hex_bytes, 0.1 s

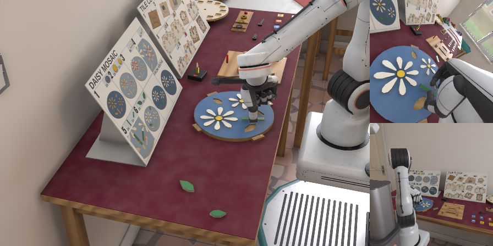R 193 944 1258, 11 99 -5, 14 3 99, 7, tips 24 45 155, 26 84 157, 9 63 98, -14 58 88, -31 57 79. Base. Camera 969, -2 61 79, 100 3 0

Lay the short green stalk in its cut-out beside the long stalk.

82B82C78D7F87FF7B9E008008117F48008008008007FF8118017FE80F800800800800800800
